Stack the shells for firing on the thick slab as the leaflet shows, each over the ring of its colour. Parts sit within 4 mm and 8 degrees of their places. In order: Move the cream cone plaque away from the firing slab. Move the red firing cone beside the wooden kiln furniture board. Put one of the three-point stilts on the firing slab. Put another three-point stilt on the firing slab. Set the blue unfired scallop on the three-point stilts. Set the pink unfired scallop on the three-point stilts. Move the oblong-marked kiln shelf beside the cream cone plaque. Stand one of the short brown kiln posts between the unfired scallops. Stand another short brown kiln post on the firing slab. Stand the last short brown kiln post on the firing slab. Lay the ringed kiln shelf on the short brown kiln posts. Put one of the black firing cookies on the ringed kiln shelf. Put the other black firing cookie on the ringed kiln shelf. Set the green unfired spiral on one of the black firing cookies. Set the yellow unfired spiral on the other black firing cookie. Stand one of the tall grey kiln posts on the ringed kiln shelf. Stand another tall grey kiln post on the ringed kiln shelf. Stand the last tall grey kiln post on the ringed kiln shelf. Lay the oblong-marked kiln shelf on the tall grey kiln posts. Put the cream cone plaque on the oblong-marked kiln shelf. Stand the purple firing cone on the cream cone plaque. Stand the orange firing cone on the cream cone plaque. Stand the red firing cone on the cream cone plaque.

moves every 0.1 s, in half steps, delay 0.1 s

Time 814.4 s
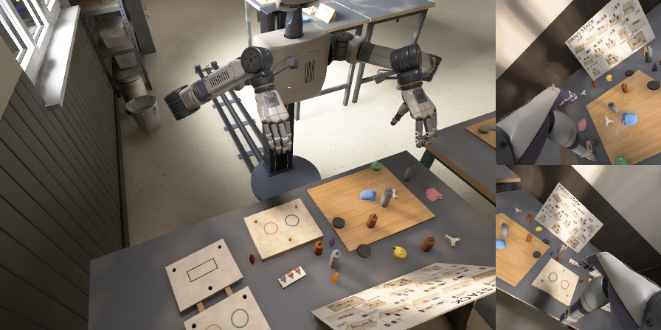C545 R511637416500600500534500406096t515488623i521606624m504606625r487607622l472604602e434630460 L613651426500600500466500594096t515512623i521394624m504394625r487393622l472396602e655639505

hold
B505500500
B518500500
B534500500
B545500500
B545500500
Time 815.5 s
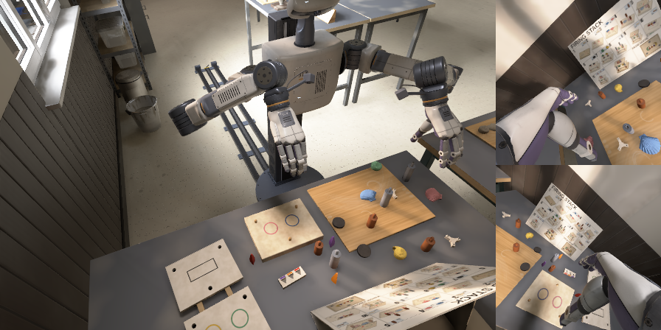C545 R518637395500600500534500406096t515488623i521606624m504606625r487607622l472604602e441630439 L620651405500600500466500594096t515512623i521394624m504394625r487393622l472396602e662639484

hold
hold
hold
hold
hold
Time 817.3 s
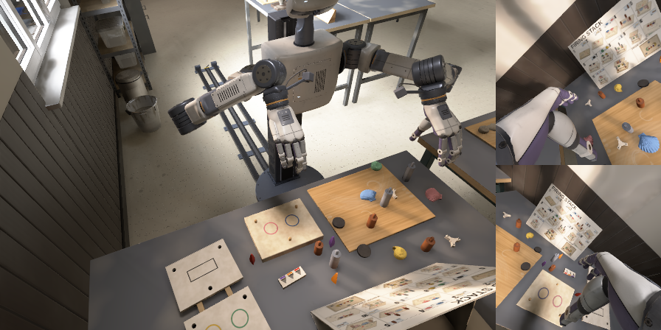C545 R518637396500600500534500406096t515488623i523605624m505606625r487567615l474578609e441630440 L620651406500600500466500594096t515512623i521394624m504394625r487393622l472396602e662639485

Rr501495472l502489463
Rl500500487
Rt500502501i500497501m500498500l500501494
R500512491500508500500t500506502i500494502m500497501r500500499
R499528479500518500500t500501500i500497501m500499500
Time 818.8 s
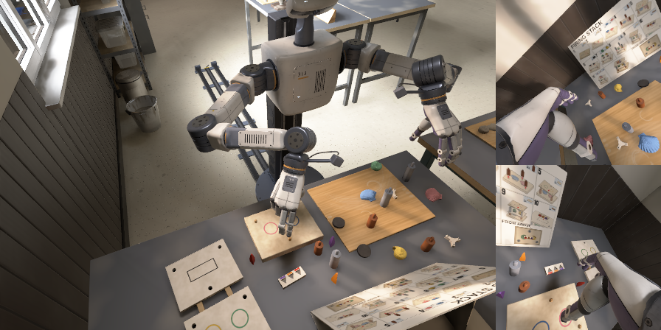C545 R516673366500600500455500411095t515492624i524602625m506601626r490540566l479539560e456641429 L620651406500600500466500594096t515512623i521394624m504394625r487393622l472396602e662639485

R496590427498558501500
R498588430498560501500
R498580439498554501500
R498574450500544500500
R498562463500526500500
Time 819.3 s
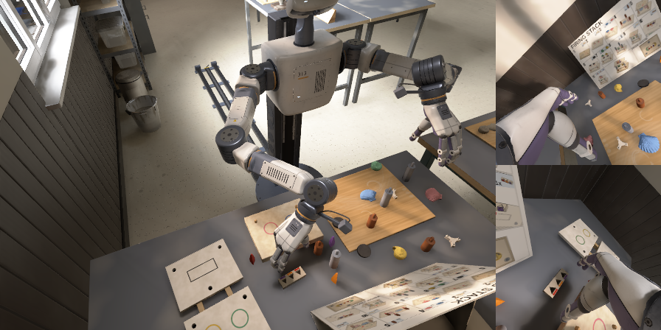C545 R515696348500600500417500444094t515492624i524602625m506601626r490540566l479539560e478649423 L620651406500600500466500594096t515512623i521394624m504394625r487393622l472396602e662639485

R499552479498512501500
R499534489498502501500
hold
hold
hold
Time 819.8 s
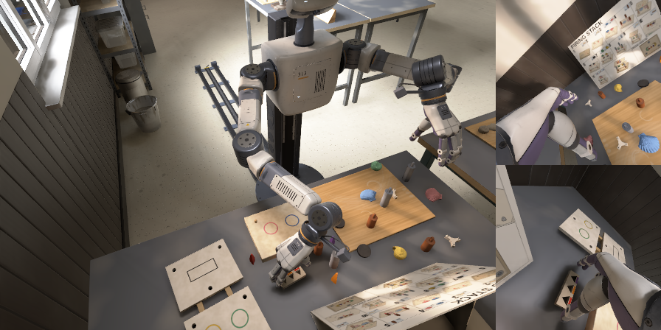C545 R515707343500600500411500454094t515492624i524602625m506601626r490540566l479539560e488653422 L620651406500600500466500594096t515512623i521394624m504394625r487393622l472396602e662639485

hold
R500514500
R498530501
R499538503
R500532500
R500520500
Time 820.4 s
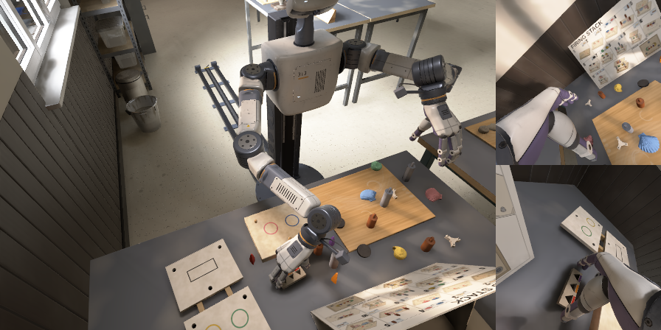C545 R515711343500600500411500454094t515492624i524602625m506601626r490540566l479539560e488655422 L620651406500600500466500594096t515512623i521394624m504394625r487393622l472396602e662639485

R500508500
hold
Rt500505500i500494500m500495500
Rt500511500i500488500m500489500
Rt500511500i500489500m500489500
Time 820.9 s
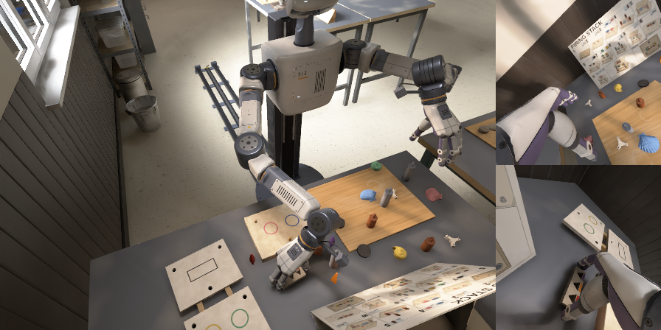C545 R515714343500600500411500454088t515495625i524598626m506599626r490540566l479539560e489656422 L620651406500600500466500594096t515512623i521394624m504394625r487393622l472396602e662639485

Rt500501500i500501500m500499500
Rt500509502i500499501m500498500r500500498l500500498
Rt500519502i499494501m500494500r500500497l501500497
Rt501523501i499489501m500490500
Rm500489499r500500497l501501497
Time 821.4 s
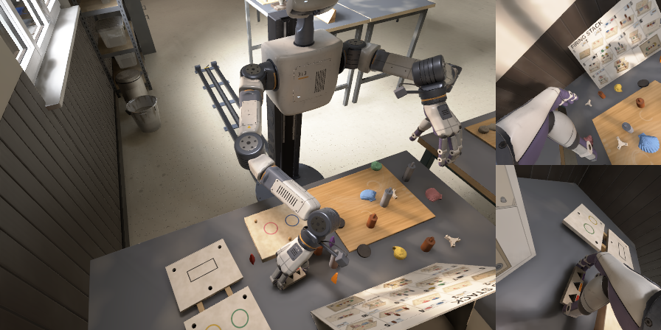C545 R515714343500600500411500454077t515502626i524594626m506594626r490540564l479539558e489656422 L620651406500600500466500594096t515512623i521394624m504394625r487393622l472396602e662639485

Ri500489501m500488499r500500497
Rt501520500l500500498
Rm500489499r500500497l500500498
hold
R500490500r500501497l500501498
R500472500
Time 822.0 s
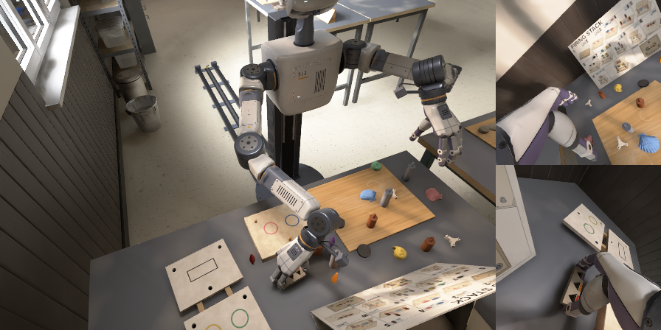C545 R515714343500600500411500454077t515502625i524593626m506593625r490540559l479540554e489656422 L620651406500600500466500594096t515512623i521394624m504394625r487393622l472396602e662639485

R495446503r500501498l500501498
R486422509
R464414517500502500500
R439426529500506500500r500501499l500501499
R415452540502508499500
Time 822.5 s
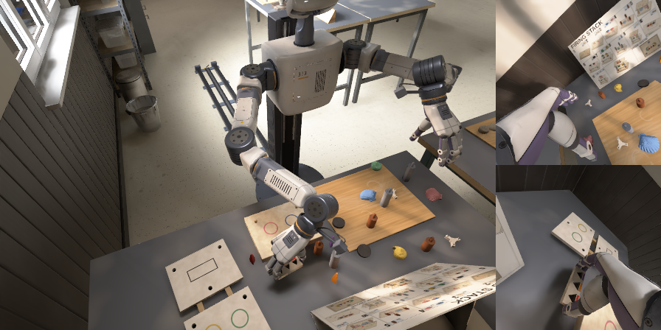C545 R510698345500600500411500455077t515502625i524593626m506593625r490541557l478541552e482650422 L620651406500600500466500594096t515512623i521394624m504394625r487393622l472396602e662639485

R404478545502508499500
R399496548500508500500r499501499
R399504548500508500500
R399504548502508499500
R397506549502508499500
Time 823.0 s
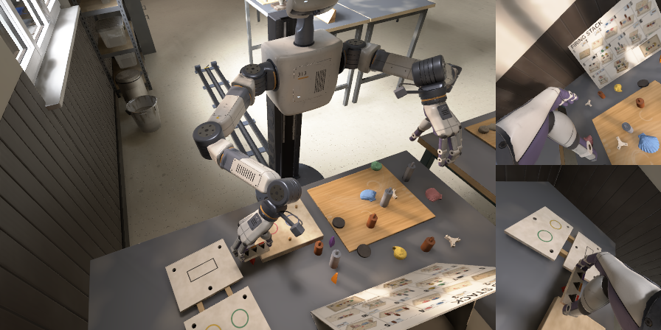C545 R486694357500600499408500461077t515502625i524593626m506593625r490542556l478542551e457648429 L620651406500600500466500594096t515512623i521394624m504394625r487393622l472396602e662639485

R400506550500508500500
R400504550500508500500
R401504547500508500500
R399504548503508501500
R397506549503508501500
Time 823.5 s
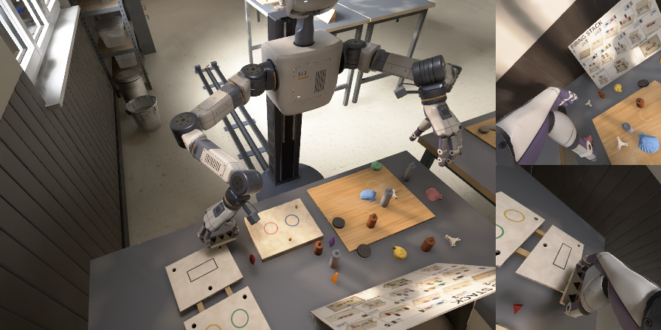C545 R460695370500600499405500468077t515502625i524593626m506593625r490542556l478542551e436647444 L620651406500600500466500594096t515512623i521394624m504394625r487393622l472396602e662639485

R399504548500508500500
R399508548500510500500
R401518549500510500500
R413538541500508500500
R431560533
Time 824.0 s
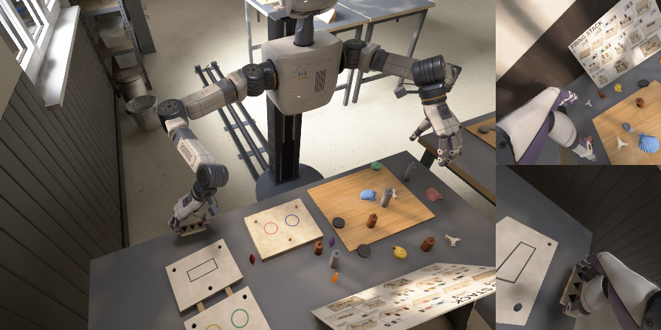C545 R435698382500600500403500475077t515502625i524593626m506593625r490542556l478542551e422644461 L620651406500600500466500594096t515512623i521394624m504394625r487393622l472396602e662639485

R457568521
R478560510
R495540503
hold
hold
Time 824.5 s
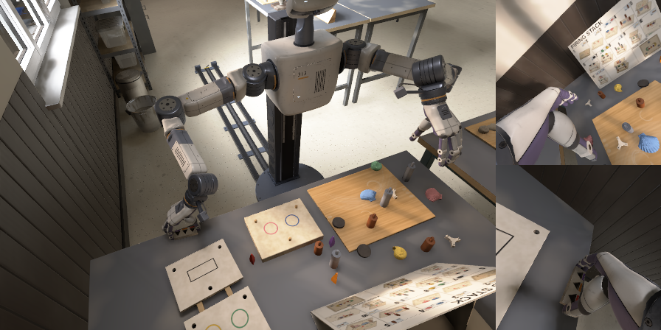C545 R427712386500600500403500476077t515502625i524593626m506593625r490542556l478542551e419644466 L620651406500600500466500594096t515512623i521394624m504394625r487393622l472396602e662639485

hold
hold
R502508499500502500500
R502514499499502498500
R500512500
Rt501515501i499492501m500492500r500501500
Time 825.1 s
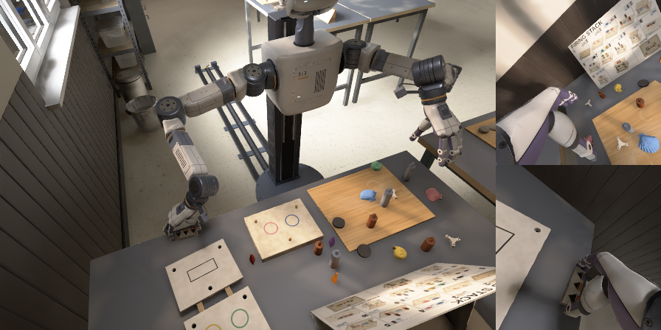C545 R428714386501600500403501477077t515502625i524593626m506593625r490542556l478542551e419644466 L620651406500600500466500594096t515512623i521394624m504394625r487393622l472396602e662639485

R500500500t500505500i500497500m500497500r500501500
Rt500499500i500501500m500501500r500499500
Rt500497500i500503500m500503500r500499500
Rt500497500i500504500m500504500
hold
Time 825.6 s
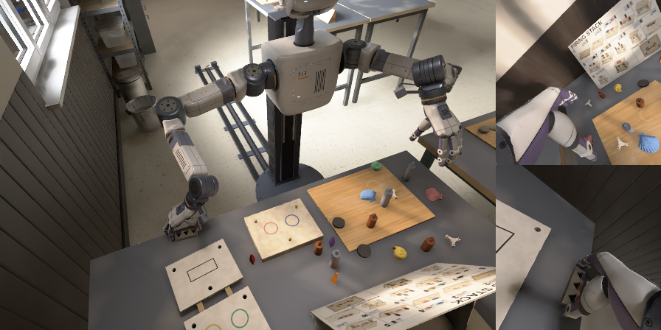C545 R427714386501600499403501477082t515499625i524596626m506595625r490542556l478542551e419644466 L620651406500600500466500594096t515512623i521394624m504394625r487393622l472396602e662639485

Ri500502500m500505500r500499502l500499501
Rt500497500i500502500r500497503l501498505
Ri500502500r500499506l500499503
Rt500497500l501498504
Ri500501500r500500503l501498503
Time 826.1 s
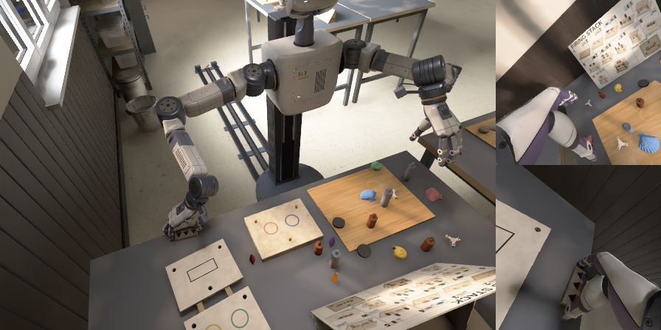C545 R427714386501600499403501477091t515495625i524600626m506601626r490540560l478540555e419644466 L620651406500600500466500594096t515512623i521394624m504394625r487393622l472396602e662639485

Rr500500502l501498503
Rt500499500r500500502l501499502
Rr500500502l500500502
R504490498r500500502
R511474495r500500502
R525464488498490501500l500501501
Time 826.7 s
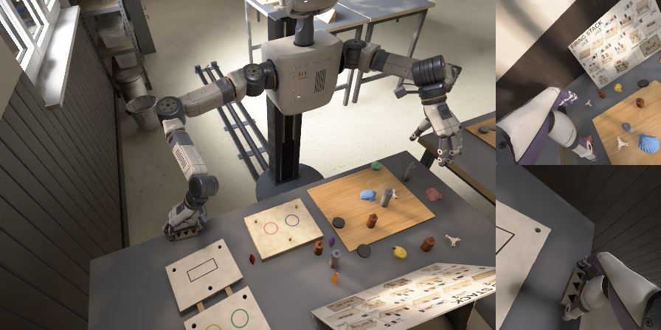C545 R428713385501600499403501477093t515493625i524601626m506601626r490540565l478538559e419644466 L620651406500600500466500594096t515512623i521394624m504394625r487393622l472396602e662639485

R539468484499472503500
R554474474499454503500
R569478467499442503500
R581478461499436503500t500510500i500490500m500489500
R588476461499434503500
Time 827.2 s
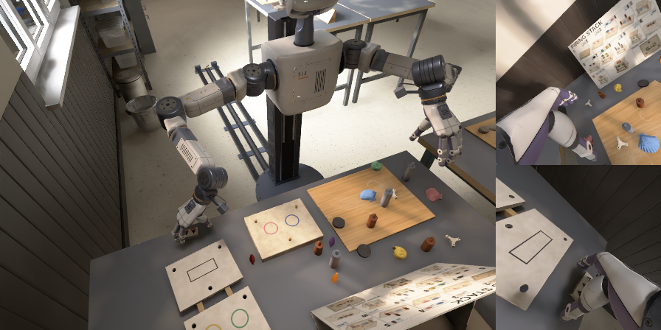C545 R440705379499600499416499446092t515493625i524600626m506601626r490540566l478539560e419644465 L620651406500600500466500594096t515512623i521394624m504394625r487393622l472396602e662639485

R589474458496434502500t500510499i500491499m500489500
R589476458496434502500t500508499i500492499m500488500
R587476459496434502500t500510500i500491500m500488500
R588476461498434501500t500512500i500489500m500488500
R585476460498436501500t500512500i500488500m500488500
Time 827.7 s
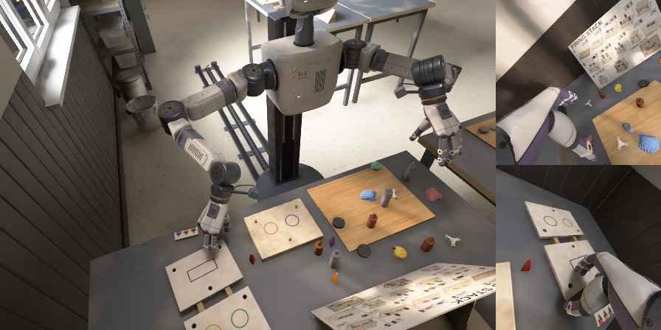C545 R463699369498600496459496409058t515510624i524584626m506581626r490540566l478539560e422645460 L620651406500600500466500594096t515512623i521394624m504394625r487393622l472396602e662639485

R587478459496434500500t500510500i500488500m500487500
R576480464496438500500t500509500i500488500m500494500
R560488472496444500500t500509500i500494500m500494500
R543502479497460499500t500503500i500495500e514500482
R531520485497480499500t500504500e513504485
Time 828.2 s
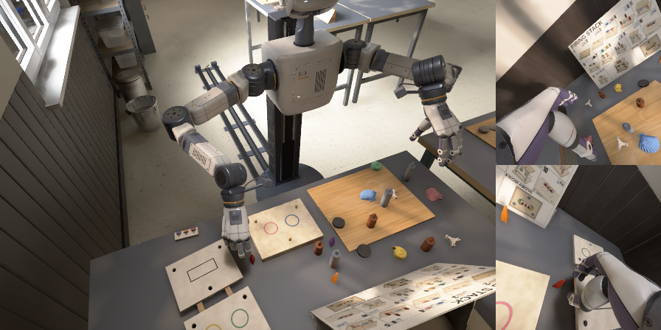C545 R482695360500600493511493401028t515525625i524568626m506568626r490540566l478539560e427647453 L620651406500600500466500594096t515512623i521394624m504394625r487393622l472396602e662639485

R520524491500494500500t500504499i499496499m500497499e510504489
Rt500502500i500500499m500500499
Ri500501500
R500500500
hold
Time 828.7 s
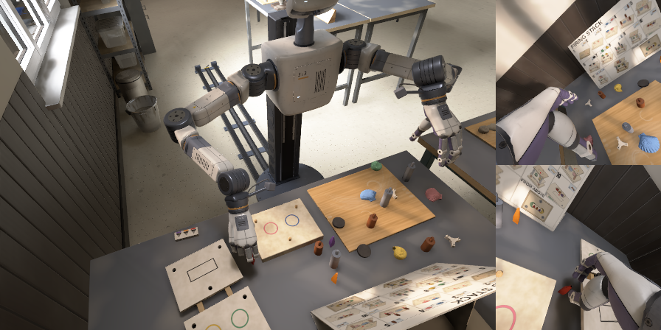C545 R485698358501600493516493402024t515527624i524566625m506566625r490540566l478539560e429647451 L620651406500600500466500594096t515512623i521394624m504394625r487393622l472396602e662639485

hold
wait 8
R500516500500498500500
R500532500
R500548500500498500500
R500552500
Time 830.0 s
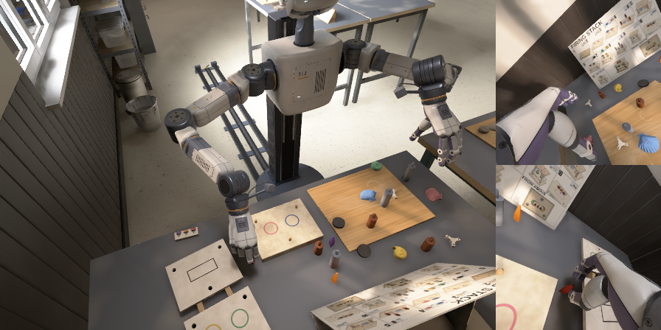C545 R485701358501600493517493402024t515527625i524567626m506566625r490540566l478539560e429648451 L620651406500600500466500594096t515512623i521394624m504394625r487393622l472396602e662639485

R500548500
R500538500
R500522500
R500508500
hold
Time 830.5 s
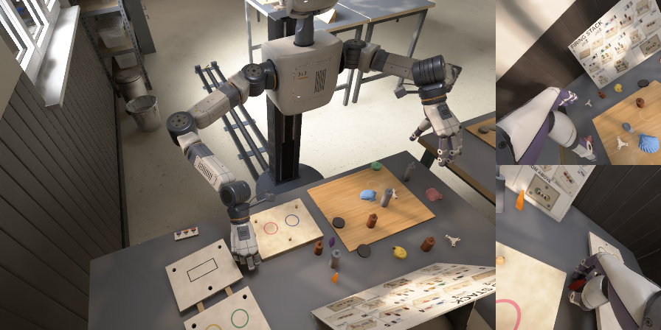C545 R485711358501600493517493402024t515527625i524567626m506566625r490540566l478539560e430651450 L620651406500600500466500594096t515512623i521394624m504394625r487393622l472396602e662639485

Rt500506500i500494500m500496501
hold
Ri500494500m500496500
Rt500505500i500494500m500494500
Rt500505500i500494500m500494500
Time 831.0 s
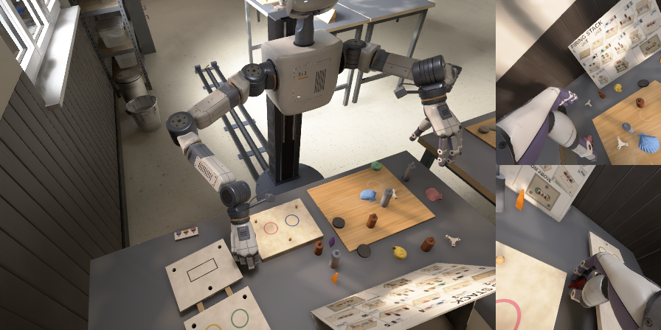C545 R485712358501600493517493402014t515533625i524561626m506562625r490540566l478539560e430651450 L620651406500600500466500594096t515512623i521394624m504394625r487393622l472396602e662639485

Ri500494500m500495500
Rt500505500i500493500m500494500
Rt500505500m500494500
Rt500501499i499497499m500499499
Rt500506498i499497498m500498498
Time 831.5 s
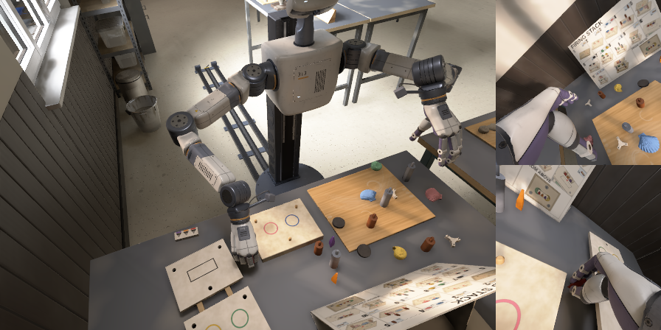C545 R485711358501600493517493402002t515537625i525553627m506555627r490540566l478539560e430651450 L620651406500600500466500594096t515512623i521394624m504394625r487393622l472396602e662639485

Rt501511496i498495498m500497497r500500497l501500497
Rt501514495i498494497m500495497
Rt501512496r500500497
Ri498493497m499494497r500500497l501501497
Rr500500497
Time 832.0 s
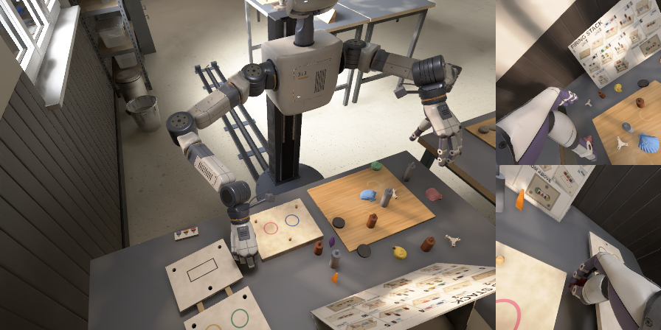C545 R485711358501600493517493402001t515539624i524553625m507555625r490540563l479539557e430651450 L620651406500600500466500594096t515512623i521394624m504394625r487393622l472396602e662639485

Rm499494498
Rr500500497l500500498
hold
R501490502
R501470502i499493498r500501498l500501498
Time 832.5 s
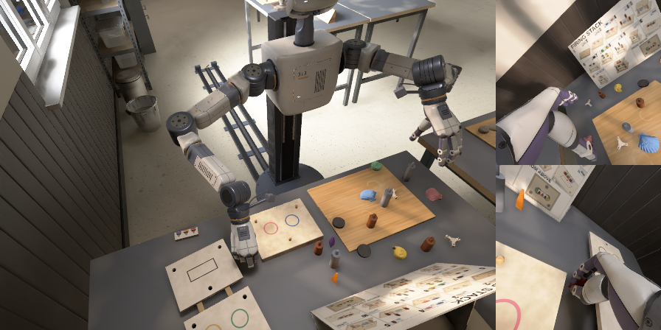C545 R485711358501600493517493402000t515539624i524553626m506555625r490540559l479540553e430651450 L620651406500600500466500594096t515512623i521394624m504394625r487393622l472396602e662639485

R514446511
R535430528
R562438548
R581462563r500501499l500501499
R592488572
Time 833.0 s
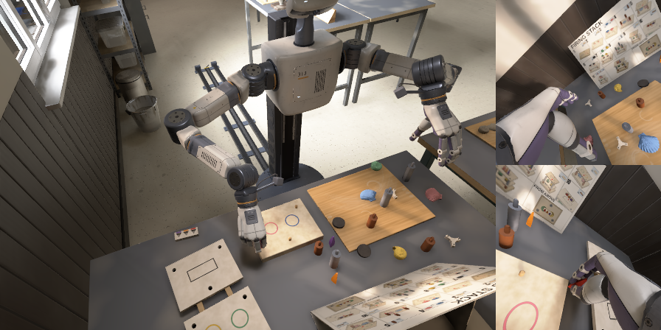C545 R494698365501600493517493402000t515539624i524552626m506555625r490541557l479541552e429648451 L620651406500600500466500594096t515512623i521394624m504394625r487393622l472396602e662639485

R594500573
R594506573t502512496r499502499e528506471
R598506575
R597504574
R595504574
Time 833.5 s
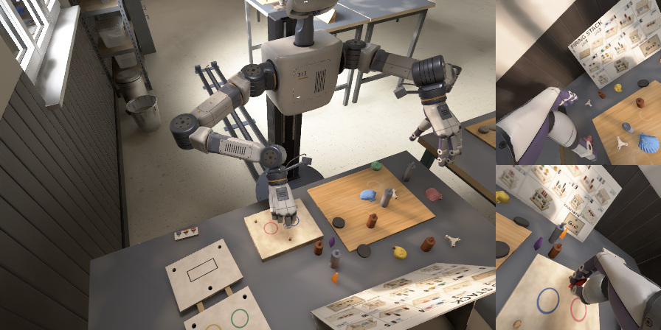C545 R518698383501600493517493402000t515539624i524552626m506555625r490543556l478542551e435650445 L620651406500600500466500594096t515512623i521394624m504394625r487393622l472396602e662639485

R595506574
R595506574
R595506574500502500500
R596506576
R594508573
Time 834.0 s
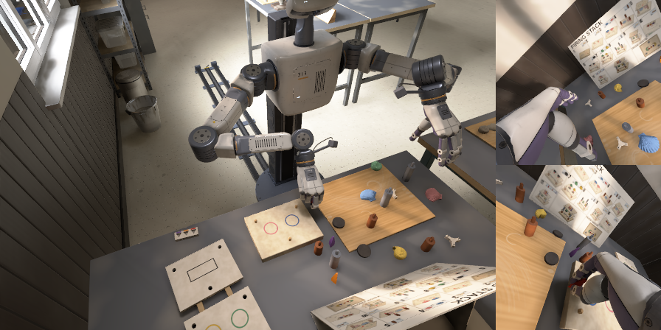C545 R542700402501600493516492402000t515539624i524552626m506555625r490543556l478542551e451655434 L620651406500600500466500594096t515512623i521394624m504394625r487393622l472396602e662639485

R590514568
R573522556
R547530538
R525526519
R508516507
